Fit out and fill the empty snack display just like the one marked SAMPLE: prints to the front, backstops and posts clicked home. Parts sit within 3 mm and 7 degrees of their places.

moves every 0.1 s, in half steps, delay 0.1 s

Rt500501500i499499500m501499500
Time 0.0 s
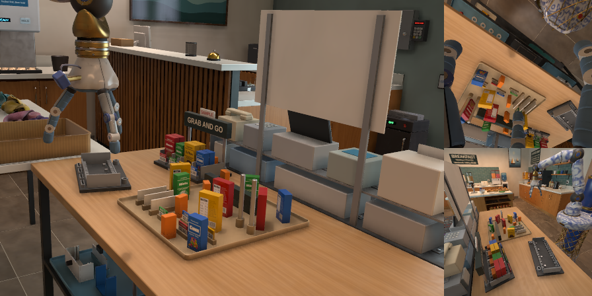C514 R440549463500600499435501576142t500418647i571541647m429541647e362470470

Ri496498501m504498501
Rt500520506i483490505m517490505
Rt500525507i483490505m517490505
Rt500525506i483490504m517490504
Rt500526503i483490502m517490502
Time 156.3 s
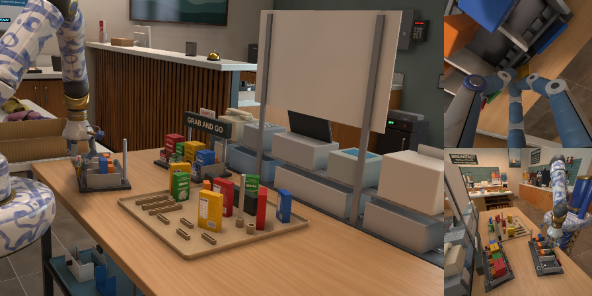C514 R396605590501600506414504450000t500490646i498506641m491501646e403486529

Rt502527482
Rt502527482
Rt502527482
Rt502527482
Rt502527482m529485476
R500498500t502527482
R500496500498498499500t502527482
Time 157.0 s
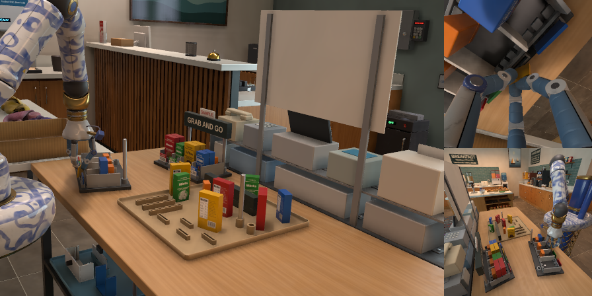C514 R396604590501600506414504450000t500491646i498506641m491501646e403486529

R500492500499494497500t502526482
R500494500499488497500t502526482m529485476
R501496498501484496500t502526482m529486476
R501500498501484496500t502526482
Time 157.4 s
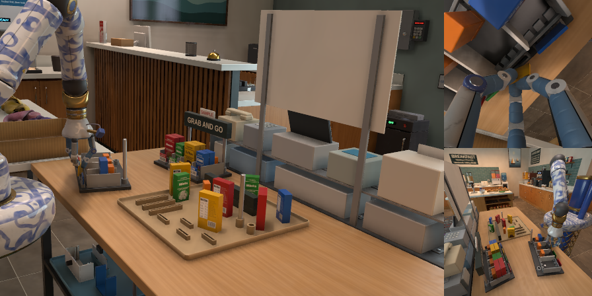C514 R396603590503600505417505445000t500491646i498506641m491501646e402486529

R501500498502484497500t502527482m530486476
R500498500502484497500t502527482
R501498498501484496500t502526482
R501500498501484496500t502526482m530487476
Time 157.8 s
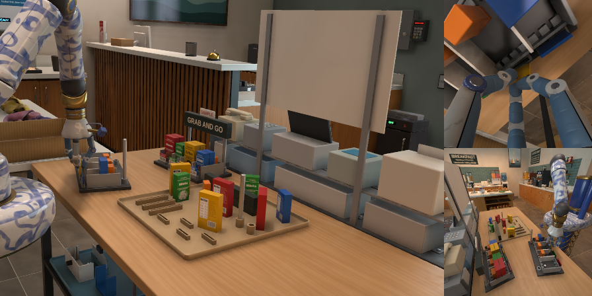C514 R396603590505600507423508436000t500491646i498506641m491501646e402485528

R501500498499484497500t502526482
R501498498499484497500t502527482
R501498498502482497500t502527482
R501500498502484497500t502526482
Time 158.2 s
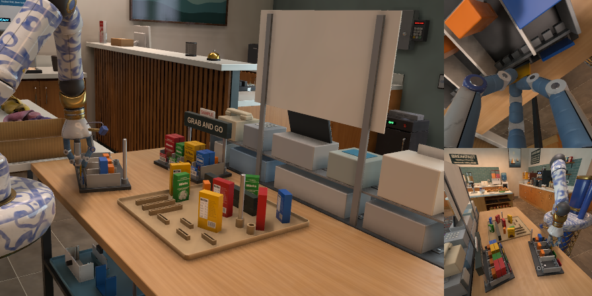C514 R396603589507600507433510427000t500491646i498506641m491501646e402485528

R501500498502486497500t502526482m531488475
Rt502526482
Rt501526482
Rt501526482m531486473
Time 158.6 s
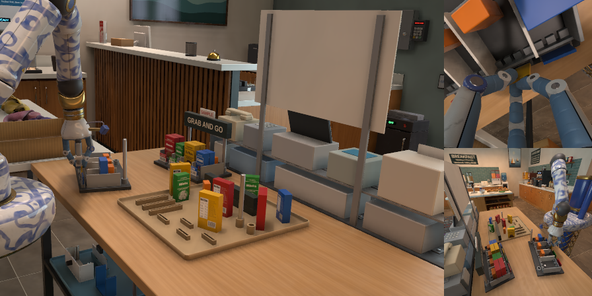C514 R396603589508599509439512422000t500491646i498506642m491501646e402485527

Rt501526482
Rt501526482
R500502500t501526482
R500504500502502501500t501526482
R500504500t501526482
R500502500502502501500t501526482
R500504500t501526482
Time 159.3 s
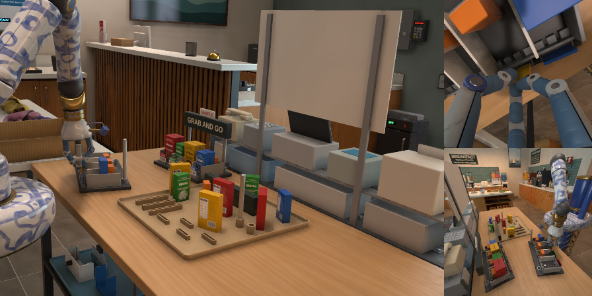C514 R396604589507599510438512422000t500491646i498506641m491501646e402485527

Rt501526482
R498504499t501526482
R498504499t501526482
R500504500t501526482
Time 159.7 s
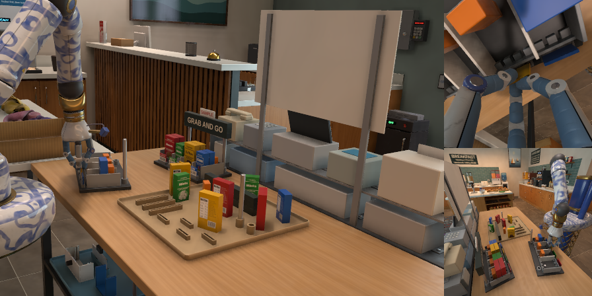C514 R396605589507599510438512423000t500491646i498506641m491501646e402485528

R501504498t501526482
R500506500t501526482
R500506500t501526482
Rt501526482
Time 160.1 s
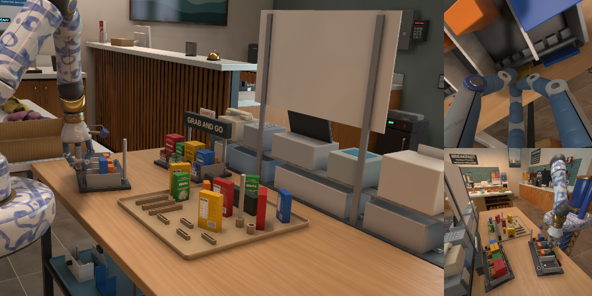C514 R396606589507599510438512423000t500491646i498506641m491501646e402486528

Rt501526482
Rt501526482
Rt501526482
Rt501519489i486488488m523489483
R500500500500506500500t500506497i496496497m508497496
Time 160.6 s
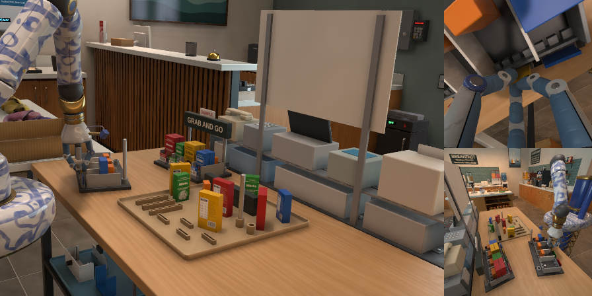C514 R396606589507599510438512423000t500491646i498506642m491501646e402486528

R500500500499514502500t500499500i501500500m499500500
R500498500497524505500t500499500i501500500m499500500
R499498502494530505500t500498500i502500500m499501500
R499498502494534505500t500498499i502500500m499501499
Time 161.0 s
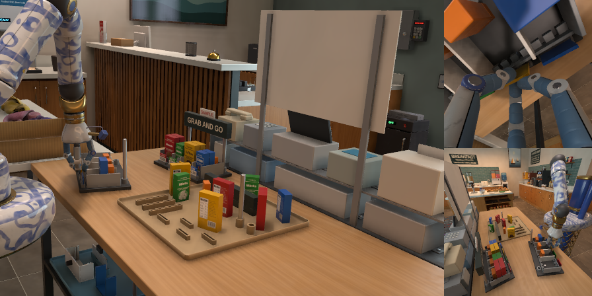C514 R396606589506600508428510431005t500488647i500508642m488502647e402486529

R499500502495534504500t500495499i506501501m496504499
R501498503497536505500t500495499i509502502m497504499
R501498503495534507500t500497500i510501503m498504500
R500498500495530507500i509500503m499503500
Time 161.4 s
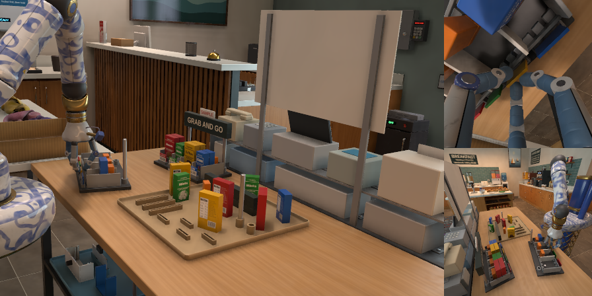C514 R396606590504600503413505451013t500483646i506509643m486506646e402487531

R500498500497526505500
Ri504500502
R500500500500504500500
hold
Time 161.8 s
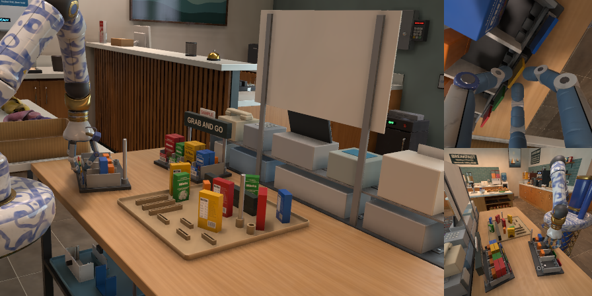C514 R396606590501600501407501464018t500483646i514508646m485508646e402488531

R500500500
R500494500t500496501i504502500m497503501
R500468500t500494501i506503500m495504501
R506436499500502500500t500495500
R518406495499504502500
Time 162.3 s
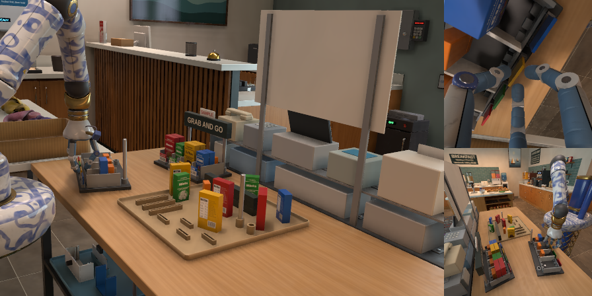C514 R396603590501600501407502464024t500480647i517510647m483510647e402487530

R537390492499506502500
R562392487499512502500
R584408480499516502500
R605428475499520502500
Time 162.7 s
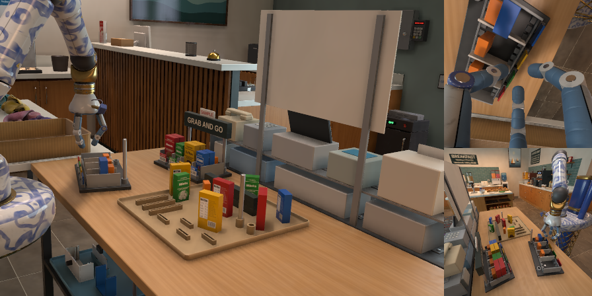C514 R403582588501600501405502469030t500477646i520512647m480512647e400479518

R617448471500522500500
R625466470500524500500
R626478468499526502500
R629490468497526501500
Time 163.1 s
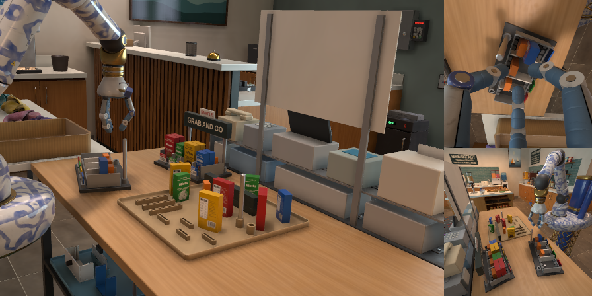C514 R427570582501600501401501485030t500477646i520512647m480512647e403477510

R629498468498524499500
R626504468499524497500
R628510467498526499500
R626520468498526499500
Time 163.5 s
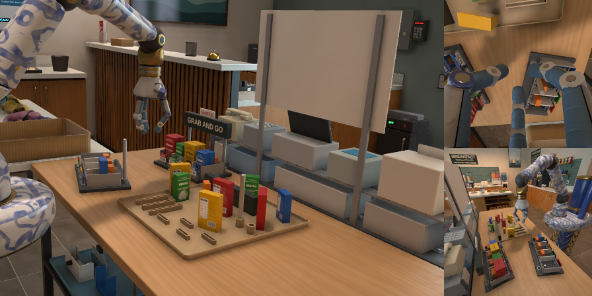C514 R453569575500600500400500503030t500477646i520512647m480512647e413482510

R623532470501524498500
R617548471501522498500
R607566472499520497500
R585588479499516497500
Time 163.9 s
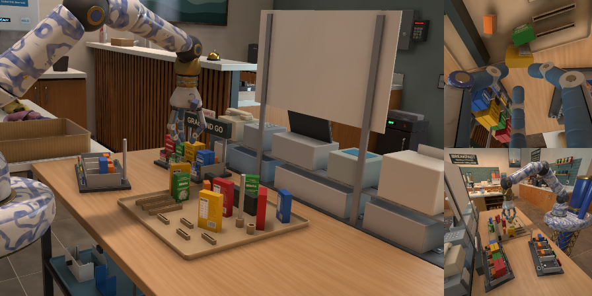C514 R476573569499600500402499519030t500477646i520512647m480512647e427493511

R558598487501512498500
R529586493
R509562497499502497500
R500530500
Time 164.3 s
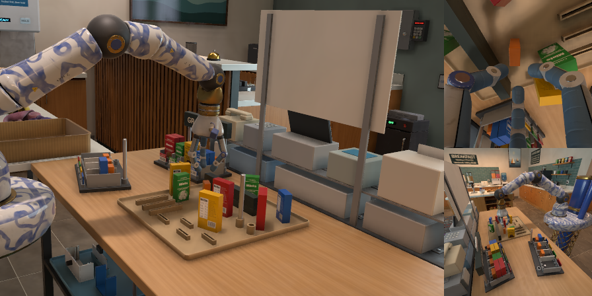C514 R493593565499600500404499530030t500477646i520512647m480512647e436506514

hold
hold
hold
hold
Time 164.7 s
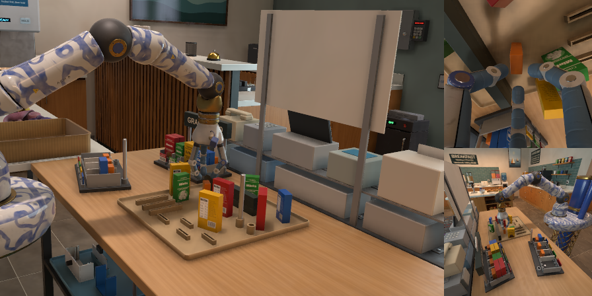C514 R493597565500600500405500530030t500477646i520512647m480512647e437507514

R504516498500502500500
R507530493
R506530495
R501522498
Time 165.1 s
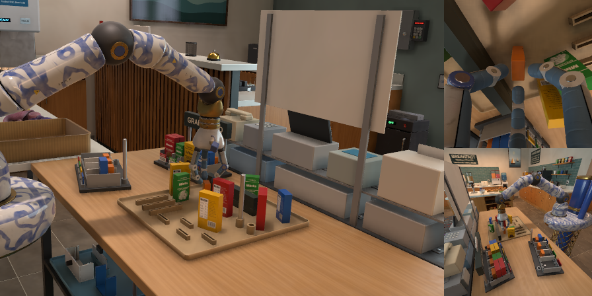C514 R494600565500600500405500531030t500477646i520512647m480512647e438509514

hold
R500504500
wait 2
Rt500502500i497498500m503498499
Rt500504500i495497500m505497499
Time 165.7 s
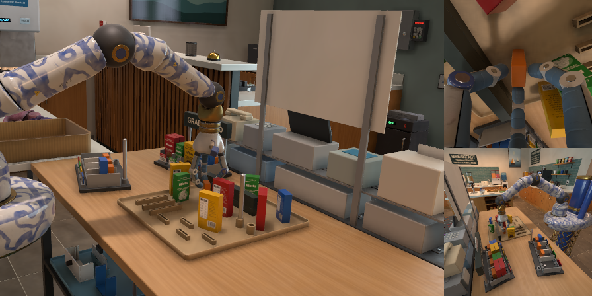C514 R494603564500600500405500531030t500477646i520512647m480512647e439510515

hold
Rt500504500i495497500m504497500
Rt500504500m503498500
Rt500504499i493496497m505497498
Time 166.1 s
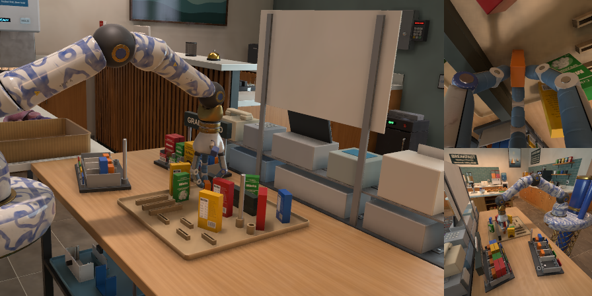C514 R494603564500600500405500531020t500481647i516509647m485509646e439510515

Rt500513493i482489488m516491490
Rt500518489i476485482m522487484
Rt500513493i483489489m515491491
Ri483489489m515492491
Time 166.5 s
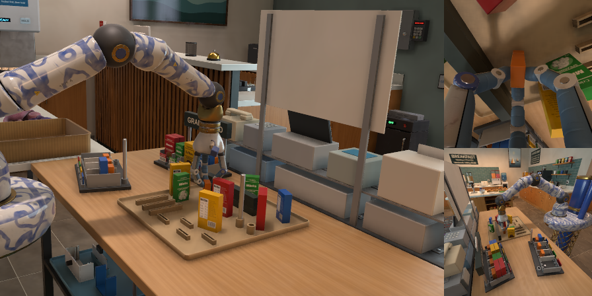C514 R494603564500600500405500531015t500483646i513508646m488507645e439510515

Rt500515492i481487487m517491489
Rt500516492i480487487m518490489
Ri480486486
R500494500
R500470500t500516491
R496440502
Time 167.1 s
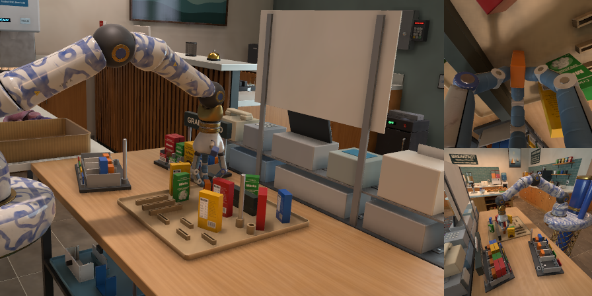C514 R494603564500600500405500531015t500483645i513508646m488507645e439510515

R487408508
R476386517t500517491i479485485m519490488
R458382532500498500500t500520489i476483482m522488485
R440394544t500522487i473482479m525487482
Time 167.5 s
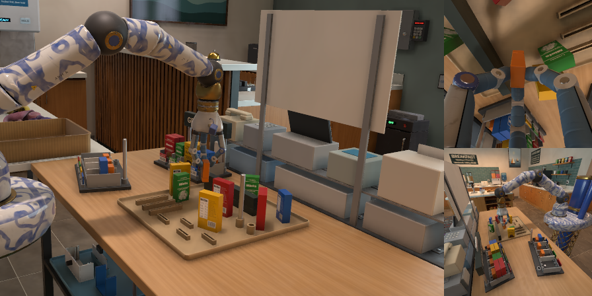C514 R491585566500600500405500531015t500483645i513508646m488507645e434502513

R423410556501496503500t500523486i472481477m526486481
R411428562501494503500
R400446567
R394462573499496502500t500521488i475482480m522488484
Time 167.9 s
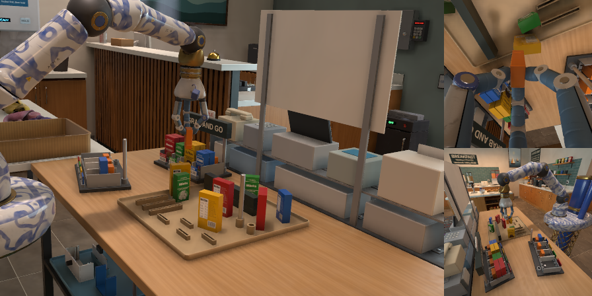C514 R476566577500600501404500528014t500484645i513508645m489507644e424493516

R393476574500494500500t500518490i477483483m519489487
R393488574500494500500t500516492i480485486m516491490
R389496576501494503500
R392502576501494503500
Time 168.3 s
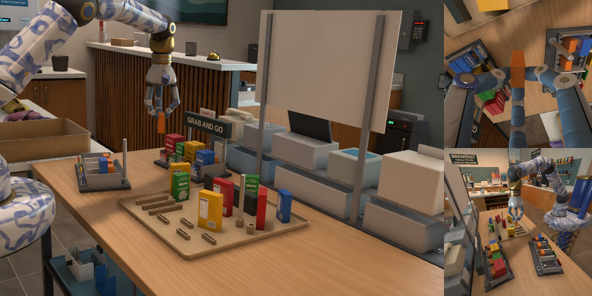C514 R454560592501600500403501524014t500484645i513508646m489507644e415489522

R392508576500494500500
R391516573500496500500
R395528571502496501500
R398542570502494501500t500517491i480485486
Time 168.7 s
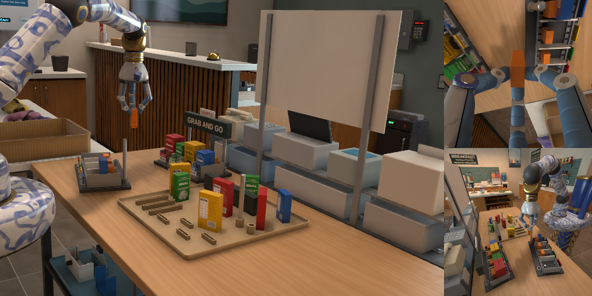C514 R431562608500600500402500521015t500483645i513508646m489507644e407491532

R404560565t500518490i479484484m518490489
R413578559500496500500t500521488i476482481m520489486
R436596543t500523486i474481478m523487483
R459604528502498501500t500524485i472480477m524486482
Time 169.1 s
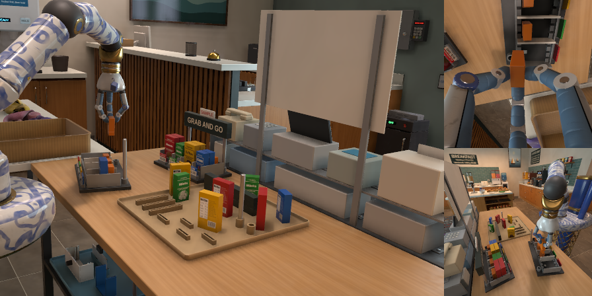C514 R410574622500600500402500518014t500483645i514508646m489507644e401499544

R479590512
R493564503
R500536500
hold
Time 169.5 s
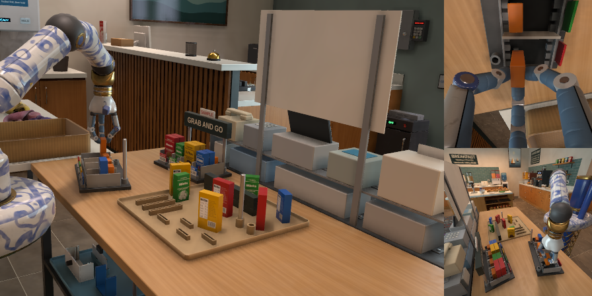C514 R404591626499600500401499517014t500484645i513508645m489506644e400506550

R501500498t500518490i478483483m518490489
Rt500516491i481484485m515491491
hold
R502504501499498497500i481484486
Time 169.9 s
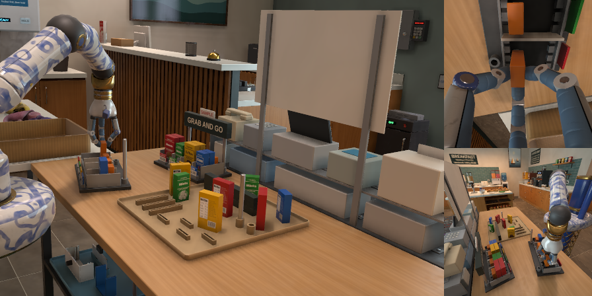C514 R405594627499600500401499517014t500484645i514508646m489507644e401506550

R502508501
R500510500497500498500
R501510498497500498500
R500512500497498498500
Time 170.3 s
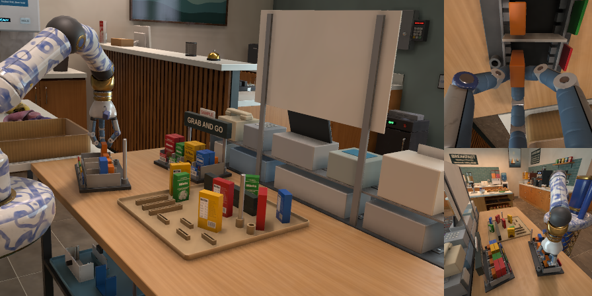C514 R405595627501600500401501516015t500483645i514507646m489506644e400507551

R500510500497498498500
R500508500
R500508500498500499500
R500506500
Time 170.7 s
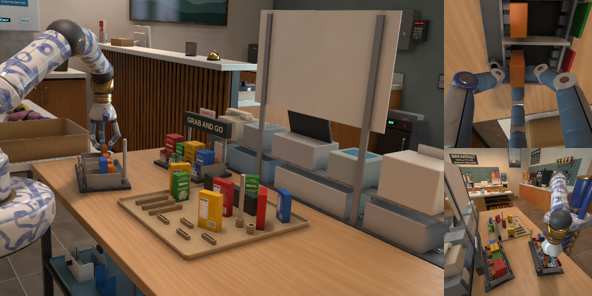C514 R405598627502600497401503515015t500483645i514507646m489506644e400509552

R500506500
R500506500
R500506500
R500506500
